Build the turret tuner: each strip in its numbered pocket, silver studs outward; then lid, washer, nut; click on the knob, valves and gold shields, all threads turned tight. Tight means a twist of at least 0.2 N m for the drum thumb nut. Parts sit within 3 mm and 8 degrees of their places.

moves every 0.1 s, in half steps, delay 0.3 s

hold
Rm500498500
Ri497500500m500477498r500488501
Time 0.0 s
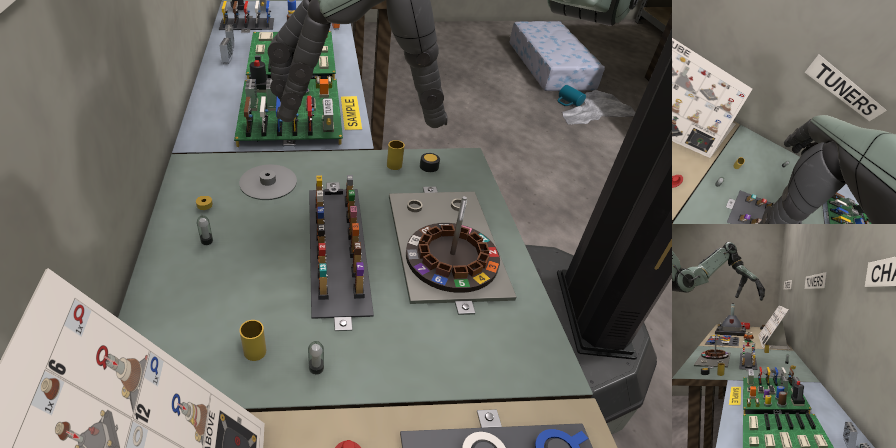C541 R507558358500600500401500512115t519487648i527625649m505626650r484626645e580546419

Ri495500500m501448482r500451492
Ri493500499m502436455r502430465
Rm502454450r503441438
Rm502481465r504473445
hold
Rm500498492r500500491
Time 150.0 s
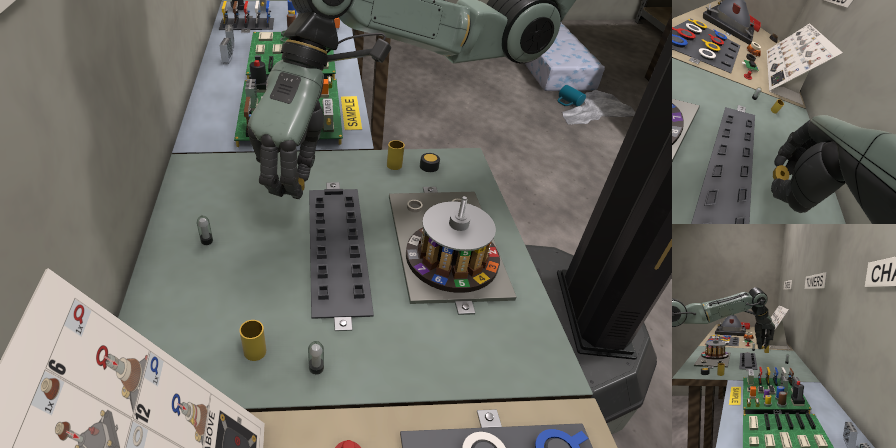C541 R490614406501600505456505410017t519539647i531575649m507575649r487552567e576578461

R608470465501466497500
R606470467501466497500
R603472466500468496500
R600476468501470497500
R584484473501474497500
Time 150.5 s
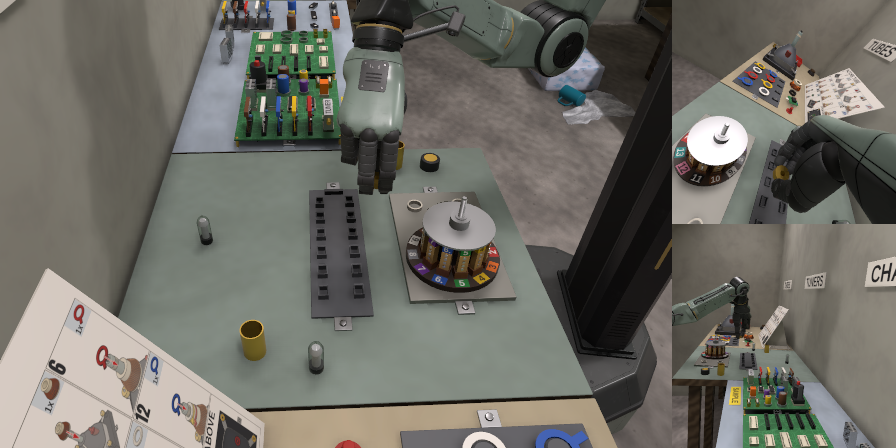C541 R522604397499600506489506401017t519539647i531575649m507575649r487552567e590583459

R565492480501480497500
R538502486501488497500
R515512493
R502516499499498498500
R500510500
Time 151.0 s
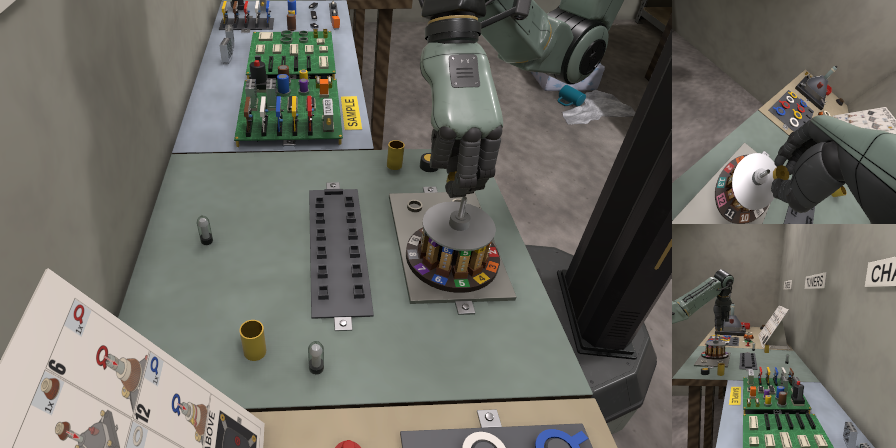C541 R543600390498600506512507401017t519539647i531575649m507575649r487552567e596585458

R500504500499500498500
hold
hold
R500500500
R501502502498500501500
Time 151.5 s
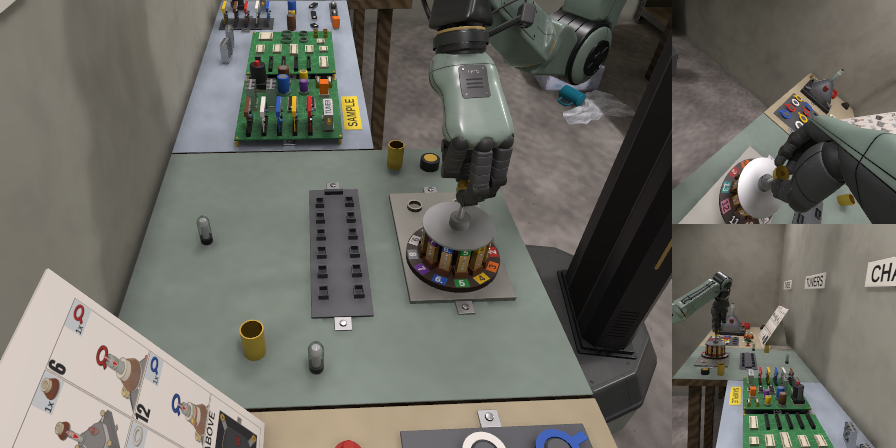C541 R545602389499600506514506401017t519539647i531575649m507575649r487552567e597585459

R502506503496500500500
R501508502
R501510502
R500514500
R500518500
R500522500
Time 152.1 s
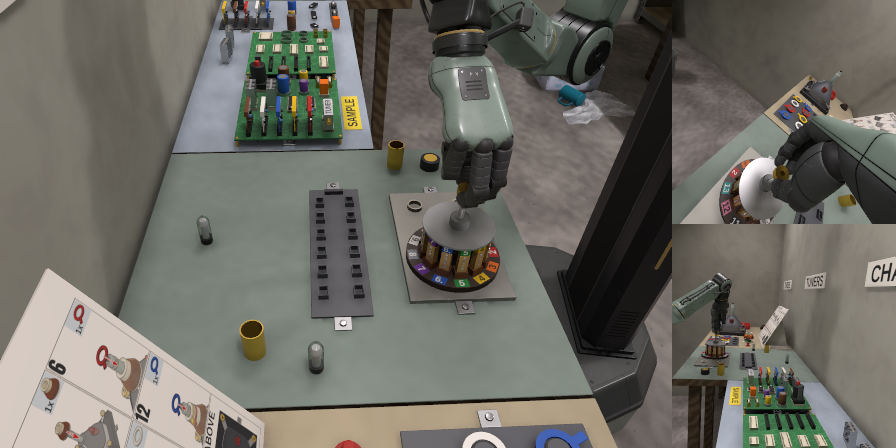C541 R546604389499600504514504401017t519539647i531575649m507575649r487552567e598586460

R500522500
R500518500
R502514499
R502508499
R500504500
